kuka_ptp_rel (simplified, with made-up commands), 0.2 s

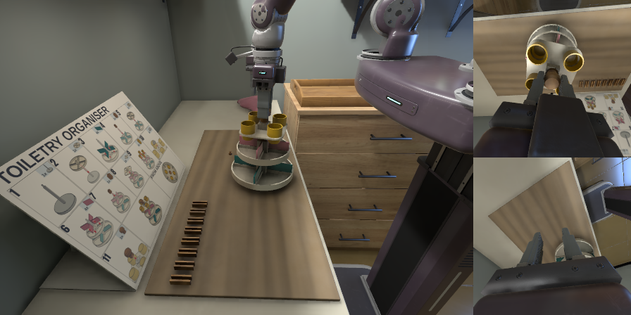R joints 20 27 20 110 0 24 -92, 391 -309 209, -1 0 -100, -95 30 1, 40. L joints -39 28 28 85 -1 38 -155, 391 -75 224, 0 0 -100, 25 97 1, 32. Torso joints 868. Base. Camera 437 529 449, 5 -85 -52, -100 -4 -2

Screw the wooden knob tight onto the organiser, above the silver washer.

L: PTP_REL {A1 0.00, A2 -0.03, A3 0.01, A4 0.04, A5 0.01, A6 -0.02, A7 -0.16}
L: GRIP(45.4)
